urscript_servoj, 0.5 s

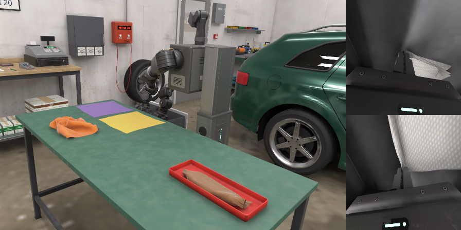R joints 65 -4 -121 95 -42 -39 1, 346 79 662, 18 30 -94, -2 -95 -31, 4. L joints 68 -21 -143 31 -71 28 -27, 487 77 663, -24 31 -92, -1 -95 -32, 4. Torso joints 720. Base. Camera -1055 1312 1389, 67 -67 -31, -70 -72 5
servoj([1.1287, -0.0761, -2.1200, 1.6552, -0.7384, -0.6834, 0.0173]) # right
rq_move(246) # right
servoj([1.1945, -0.3730, -2.4919, 0.5491, -1.2412, 0.4929, -0.4769]) # left
rq_move(247) # left
set_torso([0.720])
set_base([0.000, 0.000, 0.0000])

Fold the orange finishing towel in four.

servoj([1.1215, -0.0721, -2.1207, 1.6525, -0.6950, -0.6890, -0.0119]) # right
rq_move(209) # right
servoj([1.1876, -0.3818, -2.5227, 0.5324, -1.2565, 0.5048, -0.4800]) # left
rq_move(210) # left
set_base([0.000, 0.000, -0.0004])
